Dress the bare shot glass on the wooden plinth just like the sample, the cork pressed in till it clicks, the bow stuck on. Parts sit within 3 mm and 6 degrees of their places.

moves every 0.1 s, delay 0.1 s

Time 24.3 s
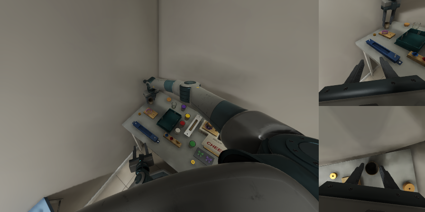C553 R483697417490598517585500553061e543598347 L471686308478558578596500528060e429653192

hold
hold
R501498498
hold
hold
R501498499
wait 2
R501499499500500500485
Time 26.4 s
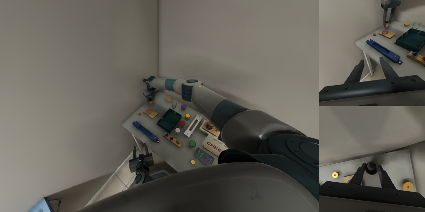C553 R483693416490598517585499552048e546596348 L471686308478558578596500528060e429653192

R496472442500510500500
R495480434500511500500e535500501
R495492435500511500500
R495503445499509501500
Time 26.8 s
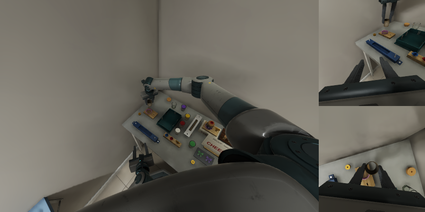C553 R482685400492598519590499544048e558593351 L470686308478558578596500528060e429653192

R497511464499506501500
R499515480
hold
hold
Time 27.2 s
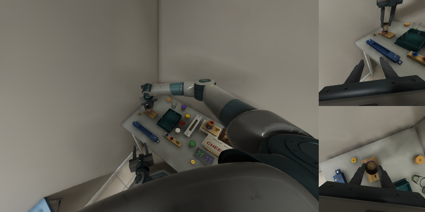C553 R481688389493598519593500538048e562596349 L470686308478558578596500528060e429654192

hold
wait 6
R499500499
hold
hold
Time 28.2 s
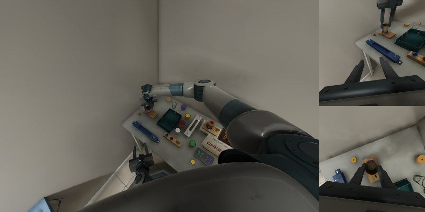C553 R481689388492598519593500538048e562597349 L470686308478558578596500528060e429654192

R500499500
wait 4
R500500499
R500502498500501500500
R500504498
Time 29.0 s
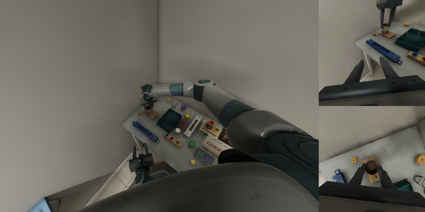C553 R480690389492598519593500538048e562597349 L470686308478558578596500528060e429654192

R500506498
R500506499
R500506499
R500505499
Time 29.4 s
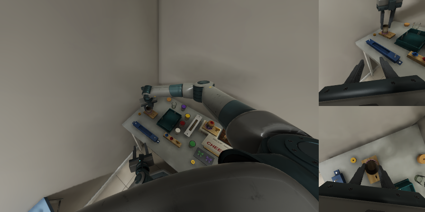C553 R481692389493598518593500537048e561598348 L470686308478558578596500528060e429653192

R500505499
R500506499
R500506499
R500506499
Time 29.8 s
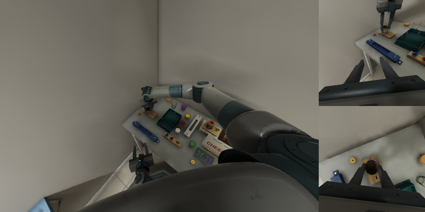C553 R480694389493598518593500537048e561599348 L470686308478558578596500528060e429654192

R500506499
hold
hold
hold
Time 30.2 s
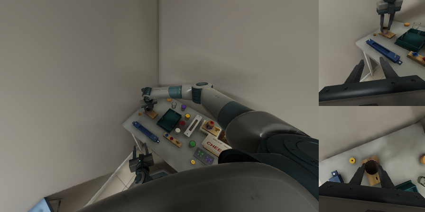C553 R480695389493598518593500537048e560600347 L470686308478558578596500528060e429653192

R501500499
hold
hold
R501500499500500499511
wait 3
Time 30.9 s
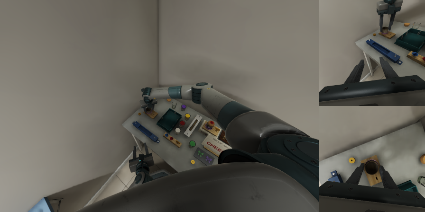C553 R481696388493598518593499537059e560600347 L470686308478558578596500528060e429653192

R500495499
R500487499
R502475500500501500500
R509462501499505500500
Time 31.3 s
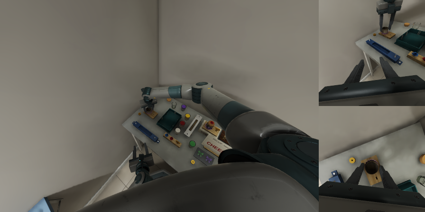C553 R481694388493598518593499537059e560600348 L470686308478558578596500528060e429653192

R520454504498508500500
R535456507496511499500
R548463511495513499500
R557472513494515498500
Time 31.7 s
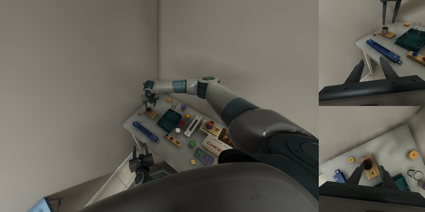C553 R487682390495598517596500529059e566594350 L471686308478558578596500528060e429654192

R562479514494515499500
R565485515494515499500
R566490514494515499500
R566494514494515499500
